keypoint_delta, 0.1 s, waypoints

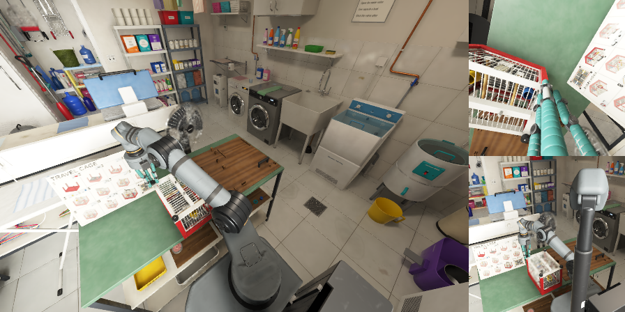R -424 634 518, 0 100 0, -96 0 -27, 28. Base. Camera 847, 0 66 75, 100 0 0

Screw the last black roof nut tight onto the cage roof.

R500499500474501493526501508 B500499500
